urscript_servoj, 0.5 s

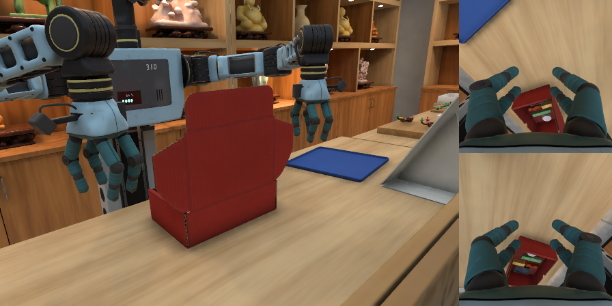R joints 88 43 -75 81 -93 103 14, 541 -245 166, -2 0 -100, -92 -40 1, 50, tips 18 -33 131, 19 33 131, -19 33 131, -19 -33 131. L joints 94 44 -84 79 -88 99 13, 547 254 166, -1 0 -100, 92 -39 -1, 50, tips 18 33 131, 19 -33 131, -19 -33 131, -19 33 131. Torso joints 614. Base. Camera 1019 -364 342, -76 58 -28, 61 79 -4
servoj([1.5367, 0.7547, -1.3147, 1.4165, -1.6195, 1.8054, 0.2437]) # right
rq_move(141) # right
set_thumb([0.018, -0.033, 0.131]) # right
set_index([0.019, 0.033, 0.131]) # right
set_middle([-0.019, 0.033, 0.131]) # right
set_ring([-0.019, -0.033, 0.131]) # right
servoj([1.6410, 0.7699, -1.4715, 1.3860, -1.5398, 1.7320, 0.2191]) # left
rq_move(140) # left
set_thumb([0.018, 0.033, 0.131]) # left
set_index([0.019, -0.033, 0.131]) # left
set_middle([-0.019, -0.033, 0.131]) # left
set_ring([-0.019, 0.033, 0.131]) # left
set_torso([0.614])
set_base([0.000, 0.000, 0.0000])

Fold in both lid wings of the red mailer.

servoj([1.6048, 0.3806, -1.3499, 0.9204, -1.6897, 1.7699, -0.0020]) # right
servoj([1.6643, 0.4296, -1.4805, 0.9659, -1.5811, 1.7211, 0.0316]) # left
set_index([0.019, -0.034, 0.131]) # left
set_ring([-0.019, 0.034, 0.131]) # left
set_base([0.000, 0.000, 0.0003])
